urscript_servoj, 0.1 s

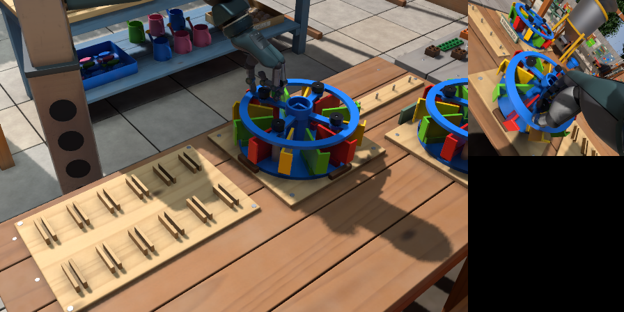R joints 55 39 134 -29 0, 321 -350 105, 0 0 -100, 57 -82 0, 27, tips 15 17 125, 15 76 126, 6 43 75. Torso joints 724. Base. Camera -54 -1188 680, 26 72 -64, 94 -34 0
servoj([0.9630, 0.6758, 2.3384, -0.5146, -0.0055])
rq_move(182)
set_thumb([0.015, 0.017, 0.125])
set_index([0.015, 0.076, 0.126])
set_middle([0.006, 0.043, 0.075])
set_torso([0.724])
set_base([0.000, 0.000, 0.0000])

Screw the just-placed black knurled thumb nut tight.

rq_move(194)
set_thumb([0.015, 0.022, 0.125])
set_index([0.015, 0.070, 0.126])
set_middle([0.006, 0.044, 0.074])
